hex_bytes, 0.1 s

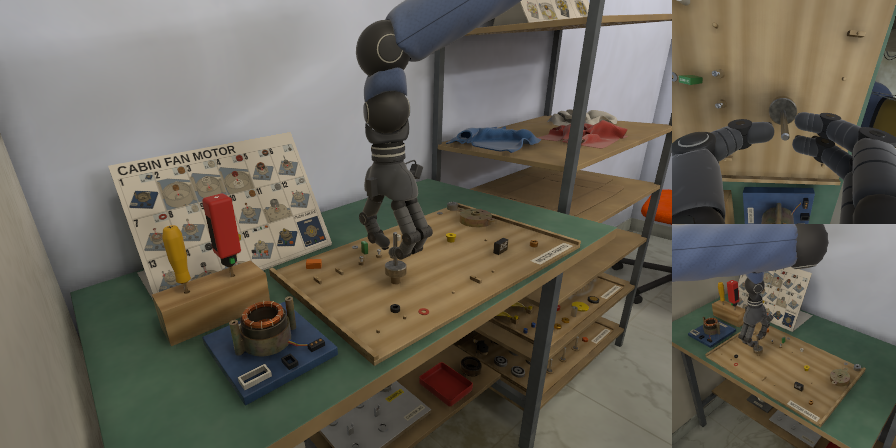R 85 361 708, 2 100 -3, 59 -4 -81, 22, tips 0 -23 158, 15 21 160, -15 21 160. Base. Camera 445, -3 39 92, 100 7 0

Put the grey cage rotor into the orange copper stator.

800800800800800800E3E8008357FF8007C98028007C9802800800800
